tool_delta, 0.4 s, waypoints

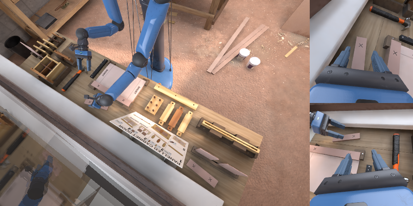R -563 813 579, -16 65 -75, -98 1 21, 60. L -505 895 358, -73 64 24, 30 0 95, 64. Base. Camera 1739, -7 93 35, 100 7 0

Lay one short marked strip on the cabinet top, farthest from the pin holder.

R500500500 L466498529500499500500 B500500500
